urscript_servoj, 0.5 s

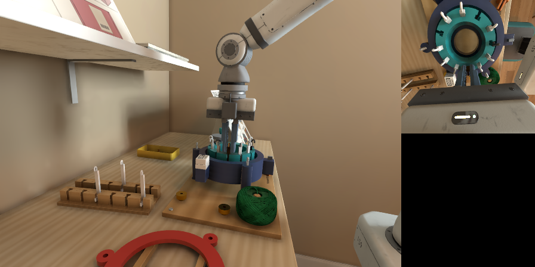R joints 2 9 117 -1 55 -99, 481 -20 914, 0 -1 -100, -99 -12 0, 8. Torso joints 359. Base. Camera 362 482 1060, 36 -91 -22, -93 -37 3
servoj([0.0418, 0.1509, 2.0348, -0.0111, 0.9569, -1.7264])
rq_move(236)
set_torso([0.359])
set_base([0.000, 0.000, 0.0000])

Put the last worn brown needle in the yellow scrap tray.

servoj([0.0410, 0.1108, 1.9780, -0.0105, 1.0538, -1.7270])
rq_move(240)
